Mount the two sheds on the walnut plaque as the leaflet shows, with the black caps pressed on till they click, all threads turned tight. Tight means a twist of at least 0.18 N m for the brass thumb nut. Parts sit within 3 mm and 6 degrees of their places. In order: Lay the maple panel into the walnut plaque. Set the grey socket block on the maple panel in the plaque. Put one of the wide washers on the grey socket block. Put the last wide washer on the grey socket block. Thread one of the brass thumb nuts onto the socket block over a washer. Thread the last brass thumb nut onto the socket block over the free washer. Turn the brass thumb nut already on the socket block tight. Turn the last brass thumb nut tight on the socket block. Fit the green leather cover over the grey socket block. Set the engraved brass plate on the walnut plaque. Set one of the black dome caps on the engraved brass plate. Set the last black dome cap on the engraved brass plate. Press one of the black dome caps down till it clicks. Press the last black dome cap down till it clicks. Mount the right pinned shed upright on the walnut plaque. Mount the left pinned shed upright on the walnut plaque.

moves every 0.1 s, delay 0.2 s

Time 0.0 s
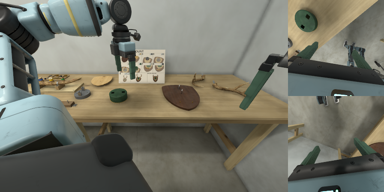C533 R555533278500600500440500580110e579499208 L477545361500600499561499421110e408504328 E553533

hold
R500501500 L500501500
Re501498500 Le499498501
Re502495499 Le499495501
Re502492498 Le498492502
R501502500e503491498 L500502500e498490503
Re503489498 Le498488503
Re503488498 Le498487503
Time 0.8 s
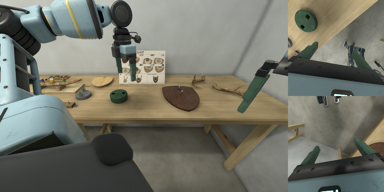C534 R556537279500600501440500580110e581500208 L477549362500600499561499421110e408505330 E553533

Re502487498 Le498486503
Re501486498 Le498485503
Re501487498 Le499485503
R500500500e500487498 L500500501e499485502
Re499489499 Le500487502
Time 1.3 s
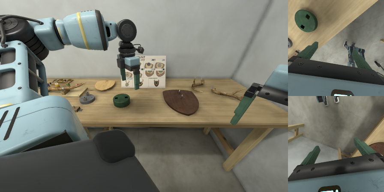C533 R560549281500600500440500580110e586504209 L481561365500600499561499421110e410509334 E553533

R500499500e499491499 L500499500e500489501
Re499494499 Le500493501
R499499500 L500499500
hold
hold
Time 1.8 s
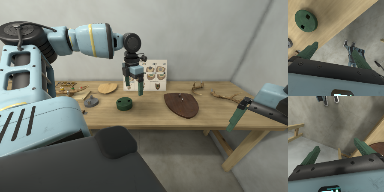C533 R563557284500600500440500580110e588508211 L484570367500600499561499421110e414512337 E553533

hold
hold
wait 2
L499500501
L497501501499500499500
L495503502499500498500
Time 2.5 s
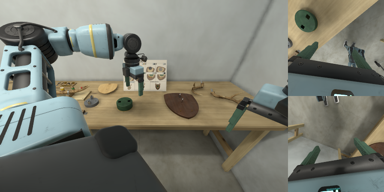C533 R563557284500600500440500580110e588508211 L484569367500600499561499421110e413512337 E553533

L494504503499500498500
L492505503498501497500e491508499
L491507503497501497500
L492509503497501496500
L492512503496502496500
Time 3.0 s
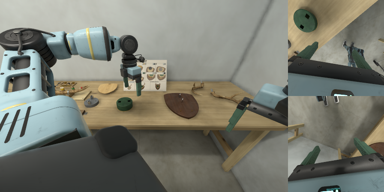C533 R563557284500600500440500580110e588508211 L481572369505600496560494420110e409517337 E553533

L493513503496503495500
L495515501496503495500
L498517499495504495500e492527504
L501519498495506494500e495531506
L506521497495508493500e497532506
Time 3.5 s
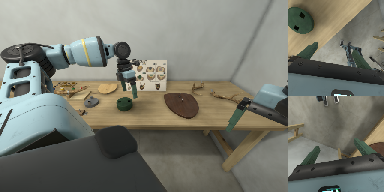C533 R563557284500600500440500580110e588508211 L478579369513599488555483418110e403529338 E553533

L510521495495509493500e501531507
L515521492495510494500e506531509
L520520490496512493500e510531511
L525520489496514493500e515533511
L529518488497516493500e520529513
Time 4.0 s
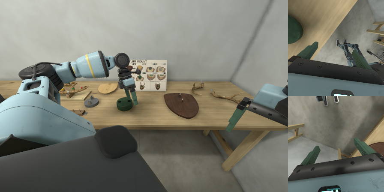C533 R563557284500600500440500580110e588508211 L483590366522595476538469413110e405547342 E553533

L533516487499518494500e524523513
L537515485501520494500e530522514
L539511483502521494500e532518513
L539509482503521495500e533514512
L540505482504521496500e537508512
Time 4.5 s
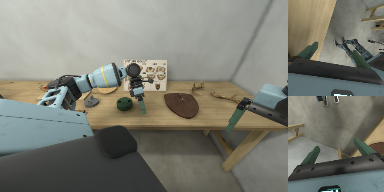C534 R563557284500600500440500580110e588508211 L501599359523591466504464407110e419560349 E553533

L539502482505522496500e538503511
L538499482507522496500e538497510
L535498482508522497500e538494508
L532494483508521498500e537491506
L529493485509520499500e536488504
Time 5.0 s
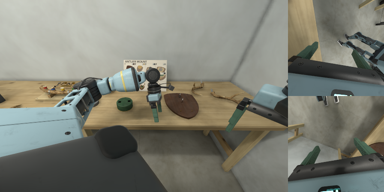C533 R563557284500600500440500580110e588508211 L521600349516593467463474411110e439561355 E553533

L527494487510519500500e534485503
L524492489510517500500e531481502
L521491491510516501500e528481500
L518490493510514501500e526482498
R500499500 L515491494509513501500e522481497
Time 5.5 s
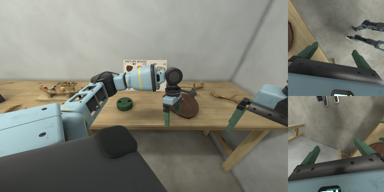C533 R563557284500600500440500580110e588508211 L535596342506598479434489426110e457552356 E553533

L512493495508512501500e519482497
L511493497507510501500e516484497
L509493498507508501500e513487497
L506494498506506501500e511489497
L504496499504504501500e507492498
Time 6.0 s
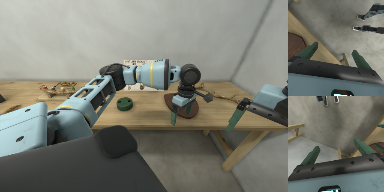C533 R563557284500600500440500580110e588508211 L543592340501600494419498442110e466543355 E553533

L503497500502503500500
L502498500501501500500
hold
hold
hold
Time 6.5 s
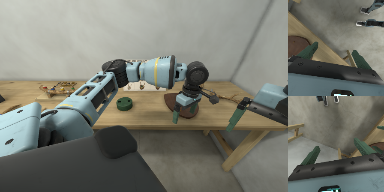C533 R563557284500600500440500580110e588508211 L545590339500600500416500446110e469541354 E553533

R503505501500504500460 L504497501500501500460
R507511503500509500460 L509493502500501500460
R512519506500516500460 L518489503499501500460
R517525508500522500471 L525487505498501501469
R521532510500528500500 L532490507499502501500
R523536511500531500500e503511506 L536496508500503500500
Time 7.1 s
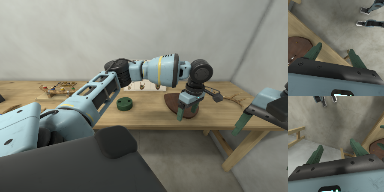C533 R567562285500600500454500589072e590511212 L550587340500600499415499447073e476539352 E553533

R521534510500530500500 L535503508
R518528509500526500500 L530507507500502500500
R513521507500519500500 L521509506
R508513504501511500500 L513507504501501499500
R503506502501505499500 L506504502
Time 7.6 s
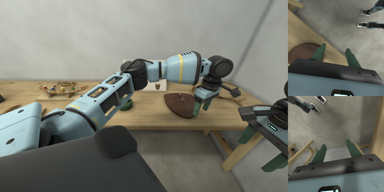C533 R577579290500600499505501600065e591517216 L567587344499600498413497451064e492540345 E553533

R501502500
R500500500500500500500
hold
hold
B503502504
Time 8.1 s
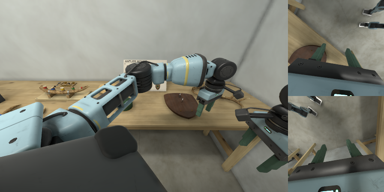C533 R579582291500600500512500599065e591518216 L570588345499600499413499451064e493541345 E553533

B509505512
B515508521
B522511530
B528515538
B533519546
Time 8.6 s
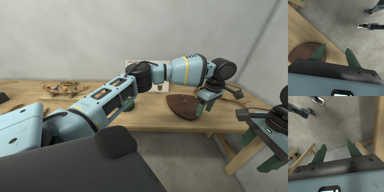C533 R579582291500600501512499599065e592518219 L570588345500600499413499451064e492541347 E553533

B537522553
B542524559
B546527565
B549529570
B553532575
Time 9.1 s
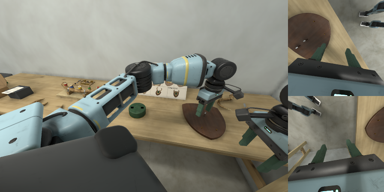C533 R579582291500600500512500599065e593518222 L570588345500600499413499451064e491541348 E553533

B555533578
B557535581
B557535582
B558536583
B557535583
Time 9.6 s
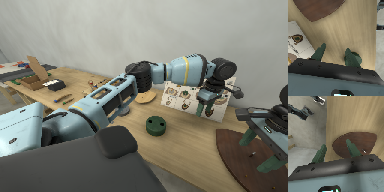C533 R579582291500600500512500599065e592518223 L570589345500600499413499451064e490541348 E553533

B557535583
B556534579
B554533577
B551530573
B548528568
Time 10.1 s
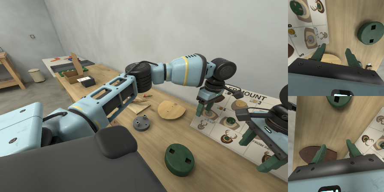C533 R579582291500600500512500599065e592518222 L570588345500600499413499451064e490541348 E553533

B544526562
B540523556
B535520550
B530517542
B524513534
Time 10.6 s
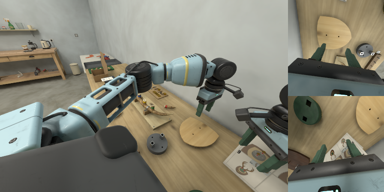C534 R579582291500600500512500599065e592518219 L570589345500600498413499451064e491541346 E553533

B518509525
B512506517
B506503508
hold
hold
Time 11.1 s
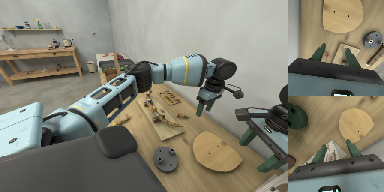C534 R579582291500600500512500599065e591518216 L570589345500600498413499451064e492541344 E553533

hold
hold
hold
E496501
E478504
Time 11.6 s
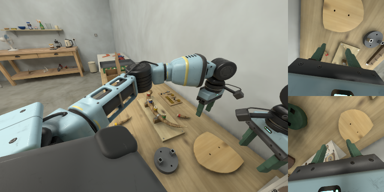C533 R579582291500600500512500599065e591518216 L570589345500600499413499451064e493541345 E553533

E448509
E413514
E384519
E367522
E366522
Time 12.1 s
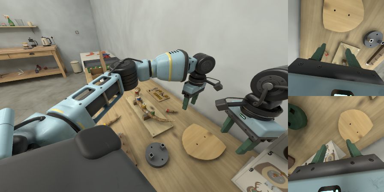C536 R557581313500600500481500598065e591517245 L532587361500600498431499428064e459540338 E535536

E381520
E410515
E446509
hold
hold
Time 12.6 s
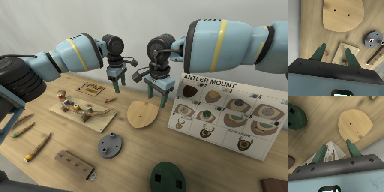C542 R503579333500600500432500573065e568515293 L456586360501600499480499402064e406538302 E503541

hold
hold
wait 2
R501505504500504500500 L501497502
R502511509500509501500 L502496504
R503519515500517501500 L503501507500501500500
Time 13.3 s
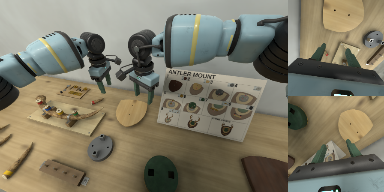C542 R497579333500600500428500570065e565515297 L449585358501600499486499401064e403537297 E500542

R505527522501524501500 L504509509
R506535527501530501500 L504523510501501501500
R506539530500534501500 L504534511501502501500
R506540531499536500500 L503542509
R507539530499534499500 L503544507
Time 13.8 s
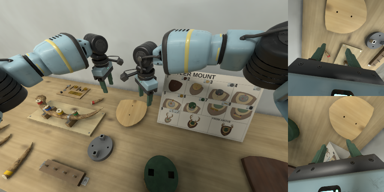C542 R500593344498600501463498593065e562524300 L451591362500600499484499401064e408542299 E500542

R505534524500528499500 L502540504e505517502
R504527518500521499500 L501532503501500500500
R503517510500513500500 L500520501
R501511505500506500500 L500512500
R500505502501502500500 L500505500
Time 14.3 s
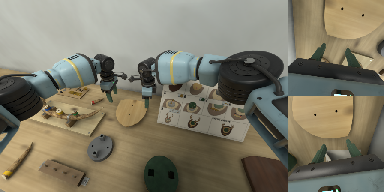C542 R503610356500600500514500599065e554537303 L452611365500600500483500401064e410550300 E500542

hold
R500499500500500500500
hold
hold
hold
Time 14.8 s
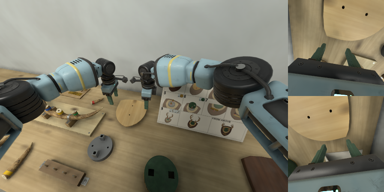C542 R503612357500600500517500598065e554538303 L452613365500600500483500401064e410551300 E500542

R501504499 L501503500
R503508499 L501507500
R505513499 L502513499
R506515500e501504501 L502517499
R505517500 L502519499
R502517500 L502517500
